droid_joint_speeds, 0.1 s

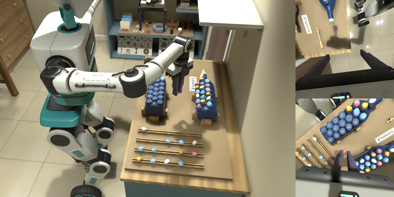R joints 99 19 -95 73 -81 91 -76, 538 -92 181, 0 -1 -100, 76 65 0, 19. L joints 129 66 -116 99 106 -98 114, 431 383 253, 0 0 -100, -99 12 0, 128. Torso joints 340. Base. Camera 385 -976 988, 1 72 -69, 100 -1 0

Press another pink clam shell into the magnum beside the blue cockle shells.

[0.03, -0.40, 0.02, 0.23, 0.02, -0.05, 1.07, 1.00, 0.00, 0.00, 0.00, 0.00, 0.00, 0.00, -0.01, 0.00, 0.000, 0.000, 0.000, 0.00]
